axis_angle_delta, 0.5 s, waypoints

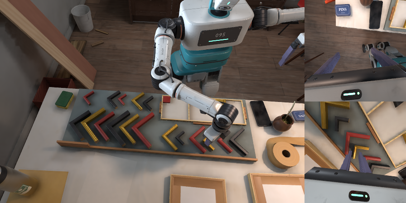R 576 -131 74, 0 0 -100, -52 86 0, 27. L 291 365 212, 0 0 -100, 0 -100 0, 128. Base. Camera 871 -448 975, -52 8 -85, 16 99 -1

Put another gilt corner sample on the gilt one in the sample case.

right position: 0.1 0.1 -3.3; rotation: -0.18 -0.98 0.07 0.5
left position: 0.0 0.0 0.0
